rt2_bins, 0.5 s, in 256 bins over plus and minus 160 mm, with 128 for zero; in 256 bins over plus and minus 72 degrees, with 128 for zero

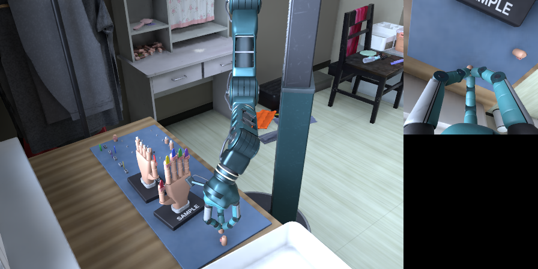R 74 577 53, 0 0 -100, -70 -71 0, 3, tips 0 -10 151, 8 5 152, -8 5 152. Base. Camera -41 1267 783, 19 -82 -53, -98 -20 -4

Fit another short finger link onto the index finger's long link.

0 151 133 205 128 128 115 255 128 128 128 128 128 128 128 128 128 128 128 128
